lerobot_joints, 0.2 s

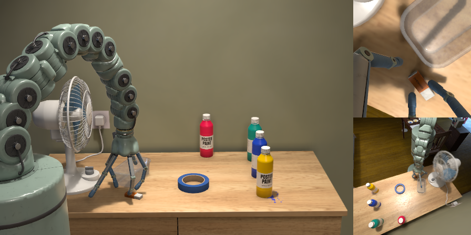R joints 59 19 -6 23 19 11 71, 325 -370 850, 5 4 -100, -71 -70 -6, 60, tips 0 -36 192, 139 -45 165, 21 29 191, -21 29 191, -137 -45 167. Torso joints 219. Camera -1261 -58 1654, 90 -29 -32, -31 -95 -2
{"j1.pos": 59.4, "j2.pos": 19.2, "j3.pos": -6.2, "j4.pos": 22.5, "j5.pos": 18.6, "j6.pos": 11.0, "j7.pos": 71.0, "grip.pos": 33, "thumb_x.pos": 0.0, "thumb_y.pos": -36.1, "thumb_z.pos": 191.6, "index_x.pos": 138.6, "index_y.pos": -45.0, "index_z.pos": 165.1, "middle_x.pos": 21.3, "middle_y.pos": 29.3, "middle_z.pos": 191.4, "ring_x.pos": -21.2, "ring_y.pos": 29.2, "ring_z.pos": 191.3, "little_x.pos": -137.1, "little_y.pos": -44.6, "little_z.pos": 166.8, "t1.pos": 218.9}

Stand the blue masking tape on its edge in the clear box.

{"j1.pos": 60.2, "j2.pos": 19.0, "j3.pos": -6.4, "j4.pos": 22.3, "j5.pos": 18.2, "j6.pos": 11.4, "j7.pos": 71.2, "grip.pos": 32, "thumb_x.pos": 0.0, "thumb_y.pos": -34.7, "thumb_z.pos": 191.6, "index_x.pos": 138.6, "index_y.pos": -45.4, "index_z.pos": 165.0, "middle_x.pos": 20.2, "middle_y.pos": 28.4, "middle_z.pos": 191.3, "ring_x.pos": -21.4, "ring_y.pos": 29.2, "ring_z.pos": 191.9, "little_x.pos": -139.1, "little_y.pos": -45.4, "little_z.pos": 164.8, "t1.pos": 219.0}
